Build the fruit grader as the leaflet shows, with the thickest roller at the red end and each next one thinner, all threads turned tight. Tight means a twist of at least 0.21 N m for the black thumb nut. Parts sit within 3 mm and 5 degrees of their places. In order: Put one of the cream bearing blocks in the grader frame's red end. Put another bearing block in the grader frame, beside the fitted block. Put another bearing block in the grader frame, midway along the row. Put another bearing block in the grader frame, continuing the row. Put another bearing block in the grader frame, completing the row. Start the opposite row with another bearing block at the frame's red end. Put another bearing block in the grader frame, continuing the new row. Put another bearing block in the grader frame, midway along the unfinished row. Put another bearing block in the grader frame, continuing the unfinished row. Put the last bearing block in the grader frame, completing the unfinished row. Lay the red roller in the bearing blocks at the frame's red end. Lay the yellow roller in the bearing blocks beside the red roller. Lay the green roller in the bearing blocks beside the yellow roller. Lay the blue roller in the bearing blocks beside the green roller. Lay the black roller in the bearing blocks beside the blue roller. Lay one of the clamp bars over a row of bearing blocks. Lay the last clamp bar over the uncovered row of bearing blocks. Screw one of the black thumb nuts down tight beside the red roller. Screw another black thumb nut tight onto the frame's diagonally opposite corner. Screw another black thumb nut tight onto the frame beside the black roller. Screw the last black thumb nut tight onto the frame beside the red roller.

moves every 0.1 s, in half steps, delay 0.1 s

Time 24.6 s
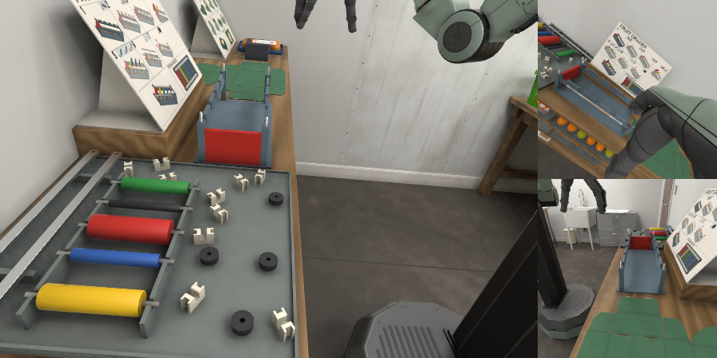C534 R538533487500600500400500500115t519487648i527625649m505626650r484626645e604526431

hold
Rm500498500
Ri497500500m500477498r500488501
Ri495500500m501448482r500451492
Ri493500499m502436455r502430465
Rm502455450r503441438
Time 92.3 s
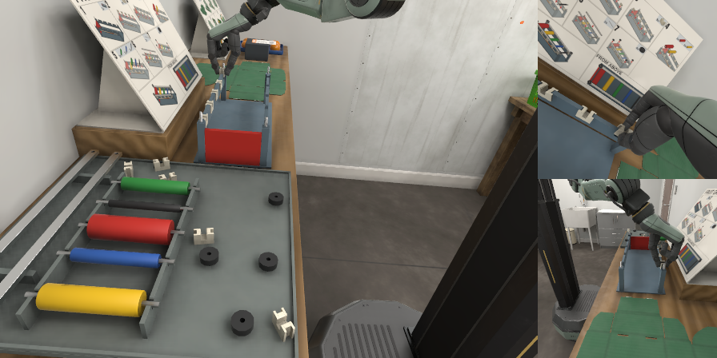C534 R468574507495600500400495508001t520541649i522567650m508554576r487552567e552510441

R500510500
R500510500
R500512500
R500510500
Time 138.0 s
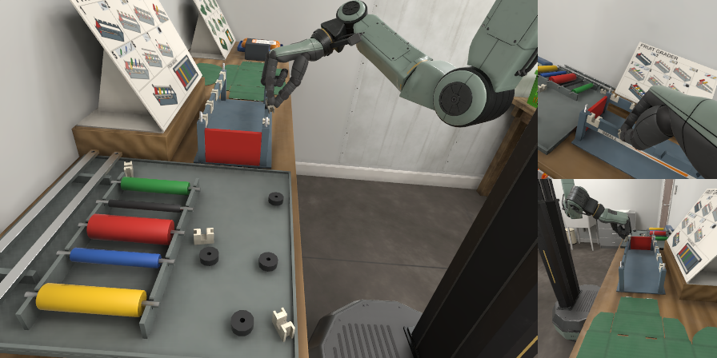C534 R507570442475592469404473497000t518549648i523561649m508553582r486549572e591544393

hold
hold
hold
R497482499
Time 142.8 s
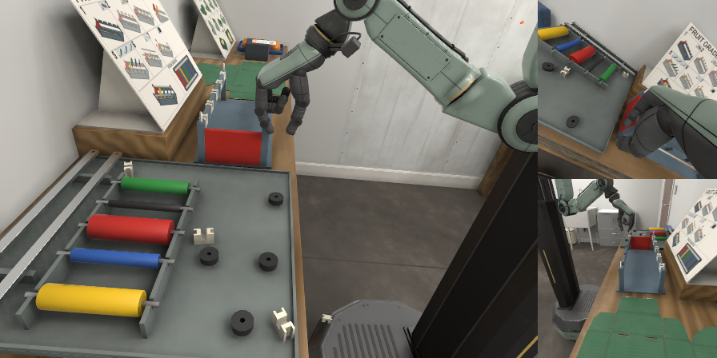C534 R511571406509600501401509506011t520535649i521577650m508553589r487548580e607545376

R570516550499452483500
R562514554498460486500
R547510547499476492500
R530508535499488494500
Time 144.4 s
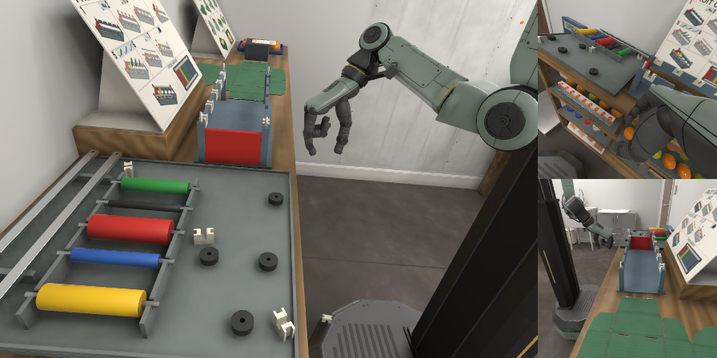C534 R540594427509596472401506490026t520525649i520588650m508553589r487548580e602545373

R547572532466528506500
R544570531470524506500
R540566526476520504500
R533554521486512502500
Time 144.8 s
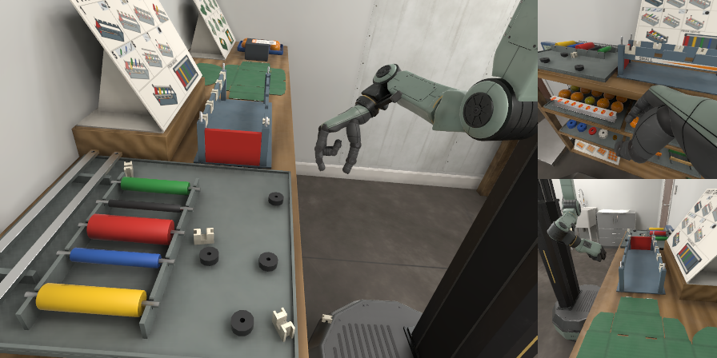C534 R549610433495585448400500509026t520525649i520588650m508553589r487548580e599545381

R524538516496506500500
R512520508499502498500
R503506501
hold
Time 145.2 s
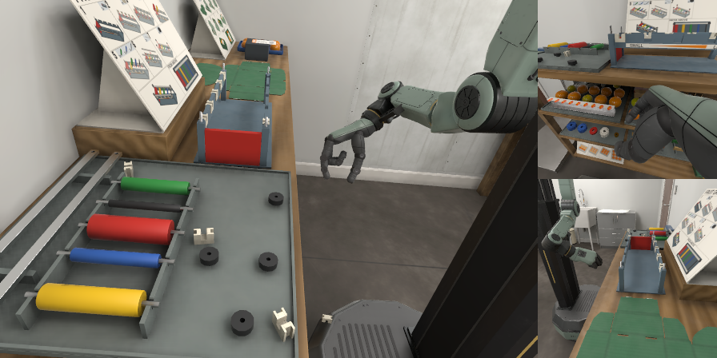C534 R554617435492582443401500513026t520525649i520588650m508553589r487548580e598545387

hold
R500500500
R500504500
R500510500e500510500
R500516500e499520498
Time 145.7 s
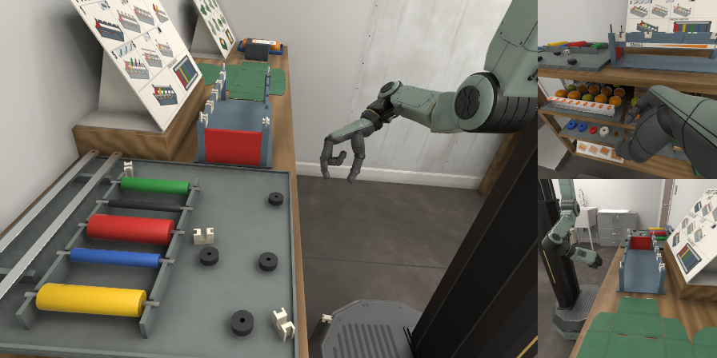C534 R554617435493582444401500513026t520525649i520588650m508553589r487548580e598545387

R500522500e501526497
R500530500e499530498
R500536500e500536500
R500542500e500540500
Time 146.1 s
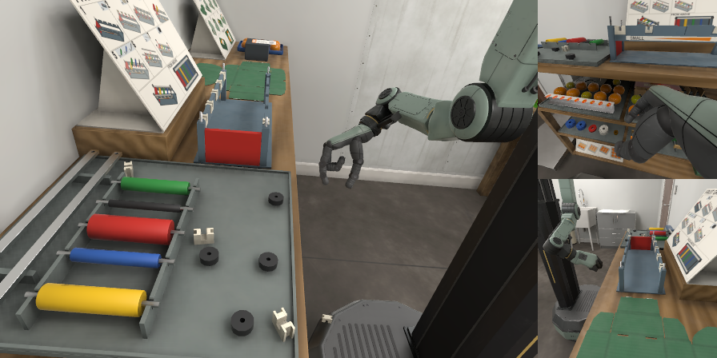C534 R554622435493582444401500513026t520525649i520588650m508553589r487548580e598550387

R500548500e500542500
R500552500e499542503
R500546500e500542500
R500542500e499542498
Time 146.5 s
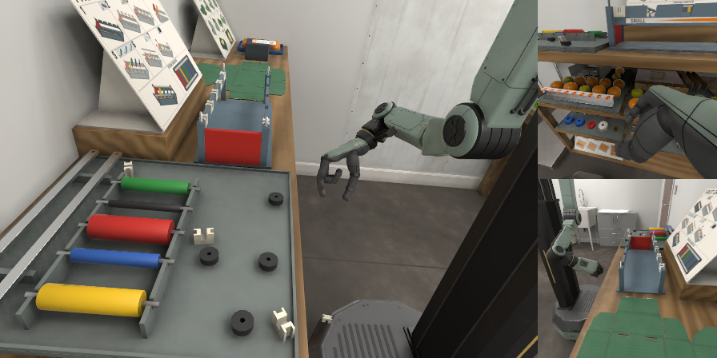C534 R554633435493582444401500513026t520525649i520588650m508553589r487548580e598560388

R500542500e500542500
R500542500e500540500
R500538500e499540498
R500538500e499540498
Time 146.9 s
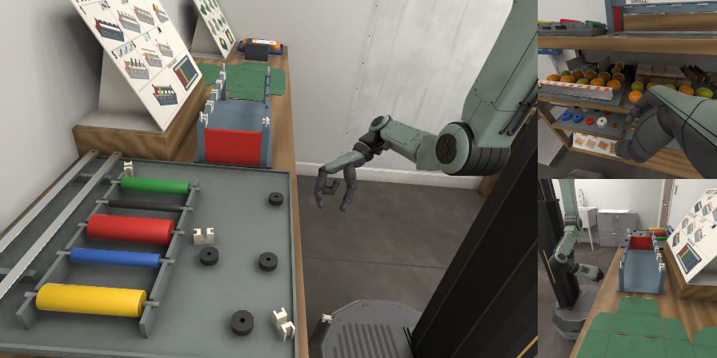C534 R554643435493582444401500513026t520525649i520588650m508553589r487548580e598569388

R500538500e499540498
R500540500e500540500
R500540500e500540500
R500540500e500540500
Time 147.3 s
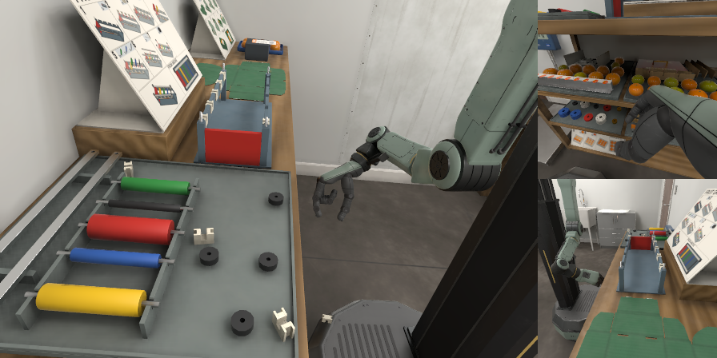C534 R554651435493582444401500513026t520525649i520588650m508553589r487548580e598578388

R500542500e500540500
R500540500e500540500
R500538500e499540498
R500538500e499540498
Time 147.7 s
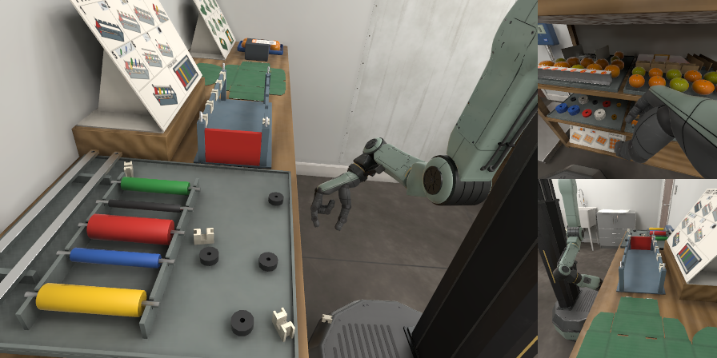C534 R554660435493582444401500513026t520525649i520588650m508553589r487548580e598587388

R500538500e499540498
R500542500e500540500
R500542500e500540500
R500538500e499540498
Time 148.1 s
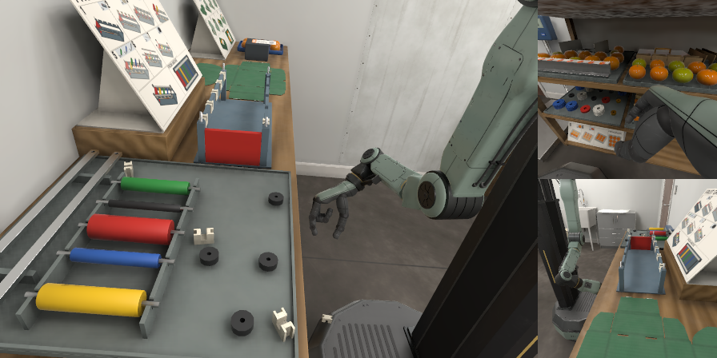C534 R554669435493582444401500513026t520525649i520588650m508553589r487548580e598596388

R500540500e499540498
R500540500e499540498
R500540500e500540500
R500540500e500540500
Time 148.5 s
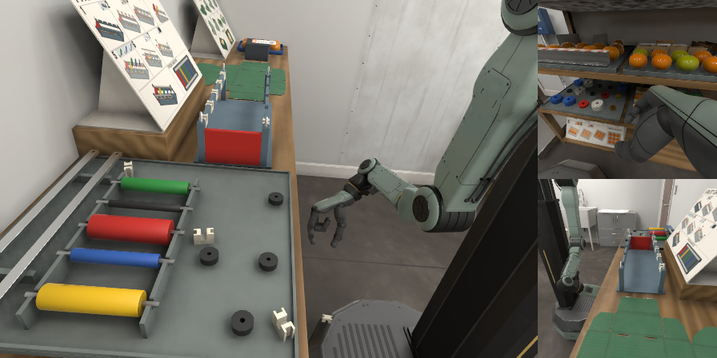C534 R554678435493582444401500513026t520525649i520588650m508553589r487548580e598605388

R500538500e499540498
R500538500e499540498
R500542500e500540500
R500540500e500540500
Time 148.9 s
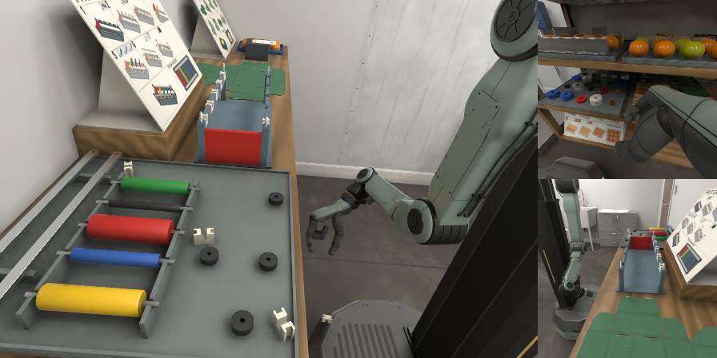C534 R554687435493582444401500513026t520525649i520588650m508553589r487548580e598614388

R500538500e499540498
R500538500e499540498
R500540500e500540500
R500542500e500540500
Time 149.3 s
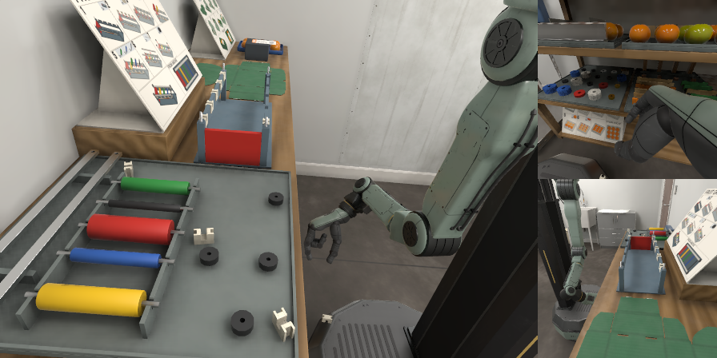C534 R554696435493582444401500513026t520525649i520588650m508553589r487548580e598623388

R500542500e500540500
R500538500e499540498
R500532500e500540496
R500524500e500538496
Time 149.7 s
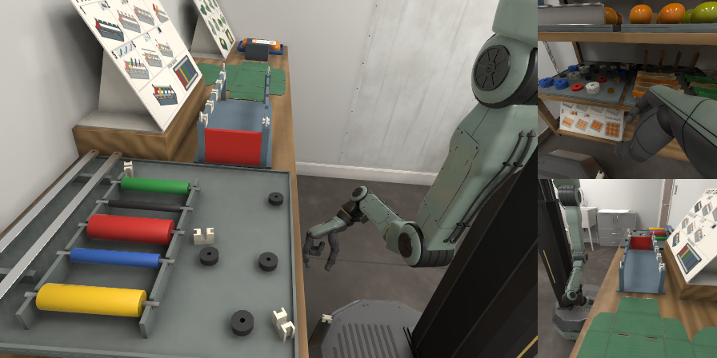C534 R554705435493582444401500513026t520525649i520588650m508553589r487548580e598631388

R500518500e500526496
R500512500e500514500
hold
hold
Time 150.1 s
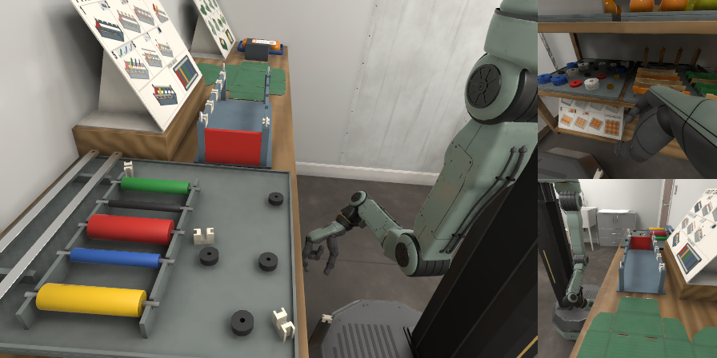C534 R554709436493583444401500513026t520525649i520588650m508553589r487548580e598638387

hold
hold
R509516490
R517532479502500499500
R526548469504500500500
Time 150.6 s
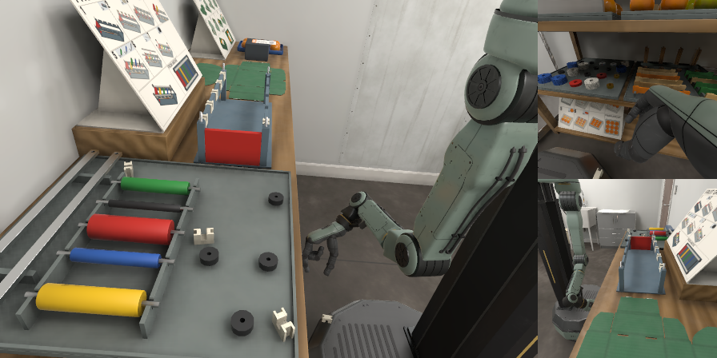C534 R554710435493582444401500513026t520525649i520588650m508553589r487548580e598638387

R533560462508502499500
R536570456510502498500
R536570458510500498500
R533568462510500498500
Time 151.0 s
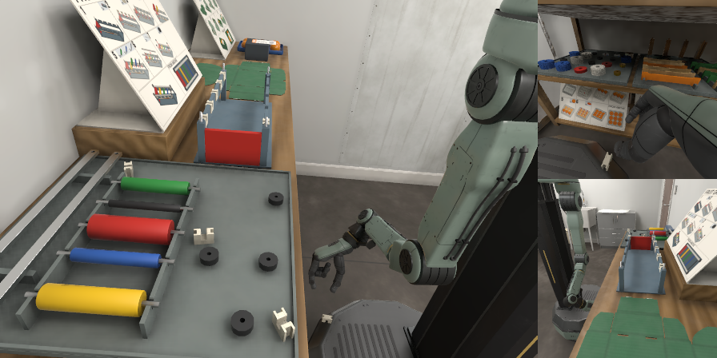C534 R561723427492585448401500514026t520525649i520588650m508553589r487548580e599638380

R528564468508500499500
R517554479
R508538492
R501520497
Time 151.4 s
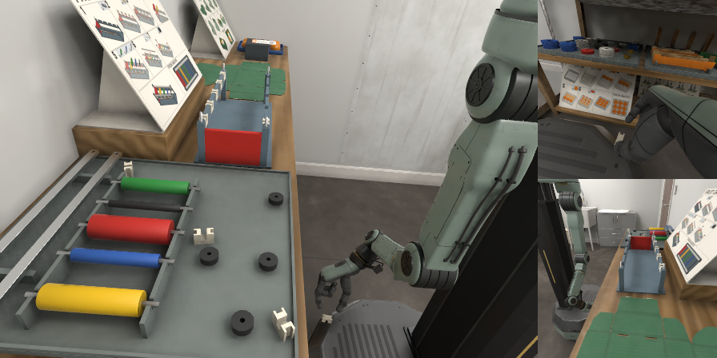C534 R567737420492588452401499515026t520525649i520588650m508553589r487548580e599638380

R500506500
hold
hold
R497510497494500501500
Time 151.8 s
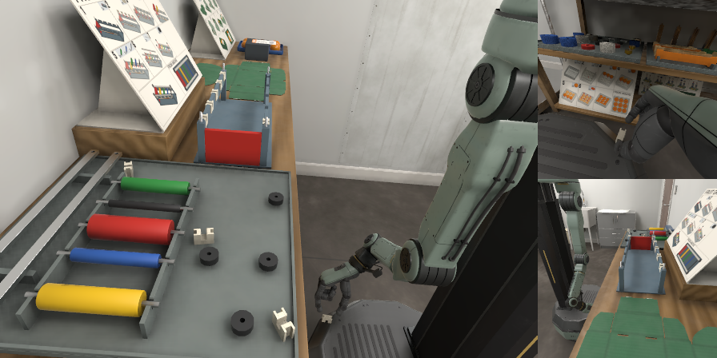C534 R567740420493588452401500514026t520525649i520588650m508553589r487548580e599638381

R496520495487500501500
R498522494487500501500
R498522496490500502500
R499520498
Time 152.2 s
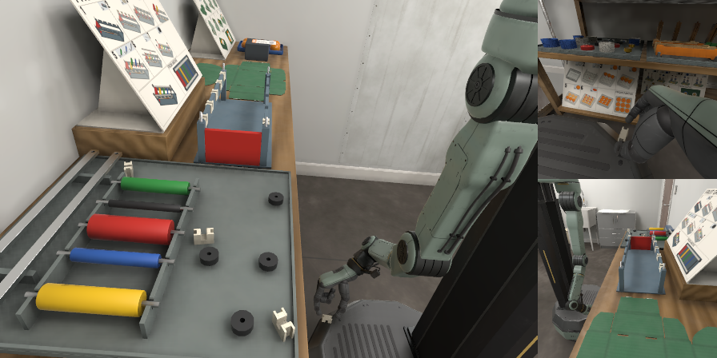C534 R567743419492584446401500514026t520525649i520588650m508553589r487548580e599637389

R500514500
R500508500
hold
hold
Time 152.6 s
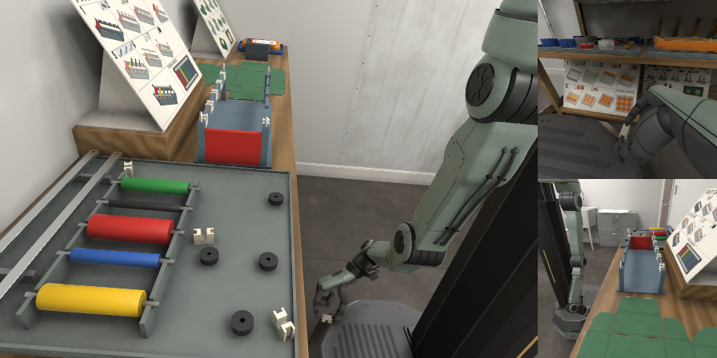C534 R566747418492583444401500514026t520525649i520588650m508553589r487548580e600637395

R499500498
R499502498
hold
hold
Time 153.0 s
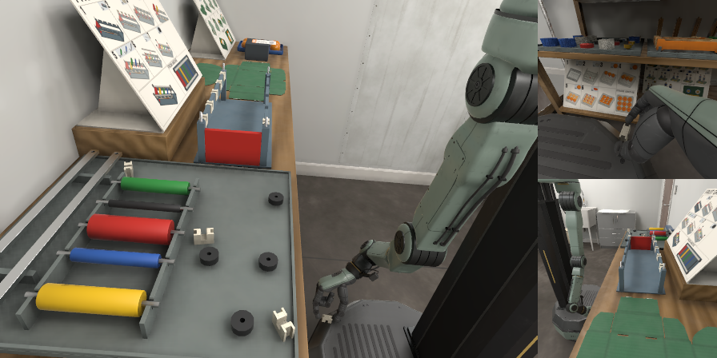C534 R566747418492583445401500514026t520525649i520588650m508553589r487548580e600637395

hold
Rt500505500i500497500
Rt500506500i500496500
Rt500506500i500496500
Rt500505500i500496500
